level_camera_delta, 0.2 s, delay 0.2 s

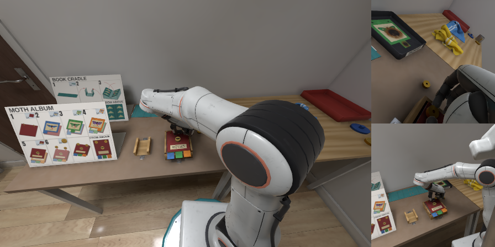R -8 536 465, 0 100 1, 97 0 24, 7, tips 24 47 154, 25 88 155, 9 62 98, -14 57 87, -30 57 79. Base. Camera 594, 0 70 71, 100 0 0

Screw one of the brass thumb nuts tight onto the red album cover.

R497502501499604501493t501509497i501492497m500500494r500502494l500502495 B500500500
